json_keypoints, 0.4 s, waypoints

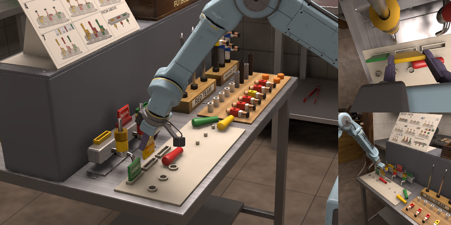R 682 114 86, 42 -1 -91, 0 -100 1, 55. Base. Camera 8 1260 741, 42 -82 -39, -89 -44 -4
{"arm": {"points": [631.4, 115.2, 195.1, 682.0, 151.7, 86.0, 682.1, 77.0, 86.7]}, "base": [0.0, 0.0, 0.000]}

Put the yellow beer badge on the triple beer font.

{"arm": {"points": [655.0, 117.3, 293.7, 702.7, 150.9, 183.6, 702.2, 83.4, 183.4]}}
